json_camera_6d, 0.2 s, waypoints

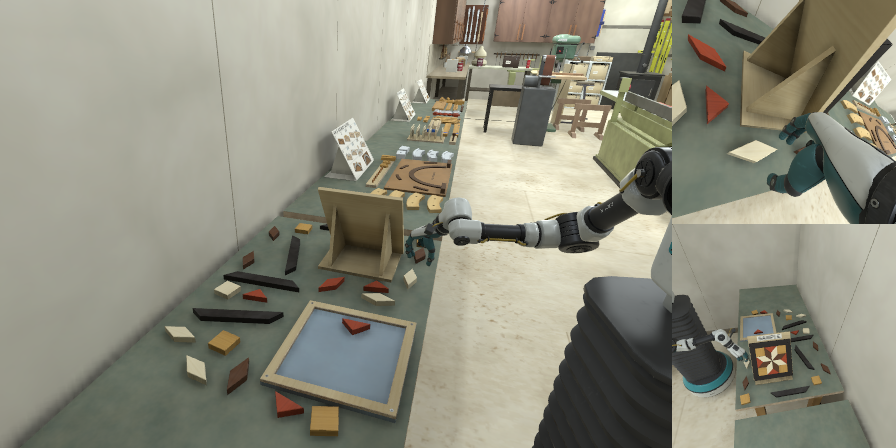R 273 110 1297, 1 89 46, -65 -34 68, 55, tips 15 11 124, 24 82 125, 6 82 125, -10 40 66, -22 39 59. Base. Camera 745, 1 -90 -43
{"arm": {"position": [0.273, 0.110, 1.297], "rotation": [-0.763, 0.304, -0.570, -0.646, -0.343, 0.682], "gripper": 0.055, "thumb": [0.015, 0.011, 0.124], "index": [0.024, 0.082, 0.125], "middle": [0.006, 0.082, 0.125], "ring": [-0.010, 0.040, 0.066], "little": [-0.022, 0.039, 0.059]}, "base": [0.000, 0.000, 0.000]}

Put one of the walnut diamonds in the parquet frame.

{"arm": {"position": [0.297, 0.089, 1.349], "rotation": [-0.758, 0.291, -0.583, -0.652, -0.337, 0.680], "gripper": 0.056, "thumb": [0.015, 0.011, 0.124], "index": [0.023, 0.082, 0.125], "middle": [0.006, 0.082, 0.125], "ring": [-0.010, 0.040, 0.066], "little": [-0.022, 0.039, 0.059]}, "base": [0.000, 0.000, 0.000]}
